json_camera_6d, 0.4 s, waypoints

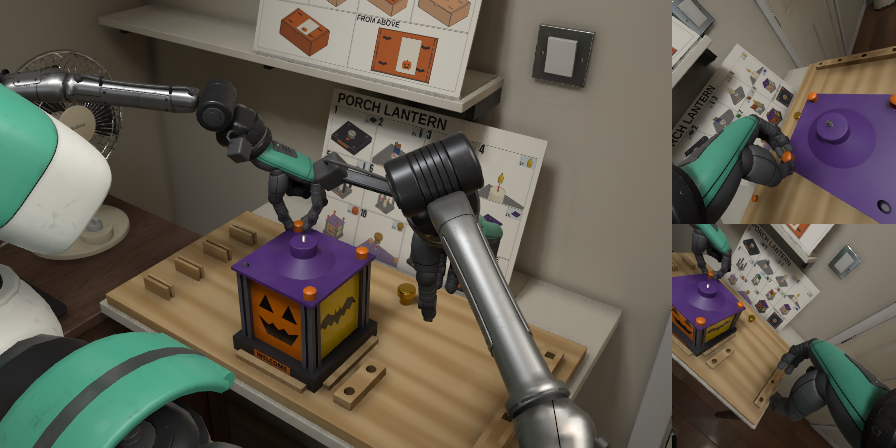R 109 75 724, 0 86 52, 42 -47 78, 40, tips 15 19 124, 24 74 126, 7 74 125, -10 40 66, -21 39 60. L -60 -4 1039, 0 86 52, -97 12 -19, 10, tips 15 -35 124, 24 -60 125, 6 -60 125, -9 -40 59, -21 -39 54. Base. Camera 1556, 0 -86 -52
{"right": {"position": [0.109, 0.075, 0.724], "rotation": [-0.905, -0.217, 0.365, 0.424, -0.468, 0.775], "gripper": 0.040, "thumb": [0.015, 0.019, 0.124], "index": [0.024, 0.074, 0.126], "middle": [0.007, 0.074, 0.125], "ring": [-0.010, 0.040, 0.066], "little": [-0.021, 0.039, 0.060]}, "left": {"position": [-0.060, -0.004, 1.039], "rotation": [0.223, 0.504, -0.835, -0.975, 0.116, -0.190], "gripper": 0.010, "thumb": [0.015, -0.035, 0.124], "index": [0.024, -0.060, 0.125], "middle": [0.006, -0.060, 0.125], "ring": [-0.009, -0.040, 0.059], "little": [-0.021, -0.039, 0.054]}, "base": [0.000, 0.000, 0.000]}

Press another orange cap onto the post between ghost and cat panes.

{"right": {"position": [0.109, 0.076, 0.724], "rotation": [-0.905, -0.217, 0.365, 0.424, -0.468, 0.775], "gripper": 0.040, "thumb": [0.015, 0.019, 0.124], "index": [0.024, 0.074, 0.126], "middle": [0.007, 0.074, 0.125], "ring": [-0.010, 0.041, 0.065], "little": [-0.021, 0.040, 0.060]}, "left": {"position": [-0.060, -0.002, 1.041], "rotation": [0.223, 0.504, -0.834, -0.975, 0.116, -0.190], "gripper": 0.011, "thumb": [0.015, -0.034, 0.124], "index": [0.024, -0.061, 0.125], "middle": [0.006, -0.061, 0.125], "ring": [-0.010, -0.040, 0.059], "little": [-0.021, -0.040, 0.053]}, "base": [0.000, 0.000, 0.000]}
